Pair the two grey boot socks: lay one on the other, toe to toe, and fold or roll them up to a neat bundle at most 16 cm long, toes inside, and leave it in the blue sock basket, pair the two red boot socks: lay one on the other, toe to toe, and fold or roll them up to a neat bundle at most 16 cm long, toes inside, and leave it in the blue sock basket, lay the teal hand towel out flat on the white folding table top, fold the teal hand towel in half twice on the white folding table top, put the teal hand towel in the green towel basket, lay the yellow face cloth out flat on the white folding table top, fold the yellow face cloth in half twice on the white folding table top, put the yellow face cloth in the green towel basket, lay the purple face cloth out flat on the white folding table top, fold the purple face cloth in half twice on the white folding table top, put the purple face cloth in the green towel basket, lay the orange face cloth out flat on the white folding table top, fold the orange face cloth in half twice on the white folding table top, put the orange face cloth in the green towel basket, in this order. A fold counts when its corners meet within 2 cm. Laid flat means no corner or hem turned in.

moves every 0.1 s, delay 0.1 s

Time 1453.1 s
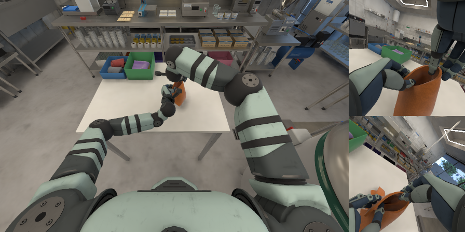C556 R506606384503596528544474586000t512533606i518543606m502543607r489538602e542557311 L493619383555537575578509439003t513469605i518454606m503453605r489455603e423604305 E500556

Lt500494500i500507498m500505500r500506499
Lt500495500i500508498m500506500
Lt500497499i500503499m500507499
Lt500487496i499507498m501504498r500501500
Lt501479493i498510496m501506496
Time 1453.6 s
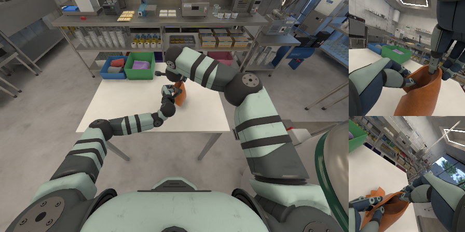C556 R506606384503596528544474586000t512533606i518543606m502543607r489538602e542557311 L493619383555537575578509439002t513471606i519456606m503458607r489462602e424605305 E500556

Lt502474491i498513495m501506496
hold
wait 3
R501498499500499500500 L500498499500501502500
R501497500500498500500 L500496500501502503500
R502494500501496500500e507493499 L501493501502504505500
